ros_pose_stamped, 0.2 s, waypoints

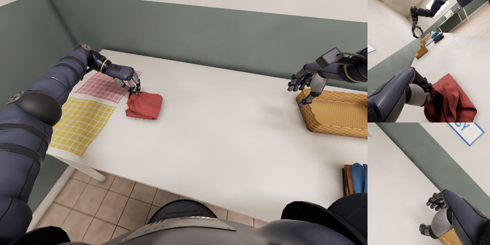R 415 -377 243, 0 0 -100, 99 -13 0, 51, tips 15 14 124, 21 79 125, 4 79 125, -12 80 121, -28 82 109. L 627 169 100, -9 -32 -94, 25 91 -33, 0, tips 15 -38 125, 22 -52 126, 2 -49 126, -12 -47 122, -28 -49 110. Base. Head -5 55. Camera 122 -6 559, 57 -5 -82, -9 -100 0
right_pose: {position: {x: 0.4145, y: -0.3774, z: 0.2426}, orientation: {x: -0.750, y: -0.661, z: -0.001, w: 0.000}}
right_gripper: {position: 0.0505}
right_thumb: {thumb_x: 0.0151, thumb_y: 0.0139, thumb_z: 0.1240}
right_index: {index_x: 0.0211, index_y: 0.0795, index_z: 0.1254}
right_middle: {middle_x: 0.0040, middle_y: 0.0793, middle_z: 0.1252}
right_ring: {ring_x: -0.0125, ring_y: 0.0797, ring_z: 0.1213}
right_little: {little_x: -0.0279, little_y: 0.0820, little_z: 0.1088}
left_pose: {position: {x: 0.6274, y: 0.1691, z: 0.0997}, orientation: {x: -0.131, y: -0.977, z: 0.168, w: 0.022}}
left_gripper: {position: 0.0000}
left_thumb: {thumb_x: 0.0152, thumb_y: -0.0384, thumb_z: 0.1246}
left_index: {index_x: 0.0216, index_y: -0.0523, index_z: 0.1263}
left_middle: {middle_x: 0.0021, middle_y: -0.0490, middle_z: 0.1256}
left_ring: {ring_x: -0.0123, ring_y: -0.0473, ring_z: 0.1219}
left_little: {little_x: -0.0279, little_y: -0.0491, little_z: 0.1096}
base: {forward: 0.0000, left: 0.0000, turn_left: 0.000}
head: {pan: -0.086, tilt: 0.959}

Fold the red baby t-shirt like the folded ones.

right_pose: {position: {x: 0.4146, y: -0.3775, z: 0.2426}, orientation: {x: -0.750, y: -0.661, z: -0.001, w: 0.001}}
right_gripper: {position: 0.0506}
right_index: {index_x: 0.0210, index_y: 0.0795, index_z: 0.1254}
right_middle: {middle_x: 0.0041, middle_y: 0.0798, middle_z: 0.1251}
right_little: {little_x: -0.0278, little_y: 0.0821, little_z: 0.1087}
left_pose: {position: {x: 0.6290, y: 0.1724, z: 0.0943}, orientation: {x: -0.131, y: -0.977, z: 0.168, w: 0.022}}
left_thumb: {thumb_x: 0.0192, thumb_y: -0.0731, thumb_z: 0.1075}
left_index: {index_x: 0.0185, index_y: -0.0301, index_z: 0.1155}
left_middle: {middle_x: 0.0048, middle_y: -0.0389, middle_z: 0.1200}
left_ring: {ring_x: -0.0123, ring_y: -0.0480, ring_z: 0.1219}
left_little: {little_x: -0.0278, little_y: -0.0495, little_z: 0.1096}
head: {pan: -0.088, tilt: 0.959}
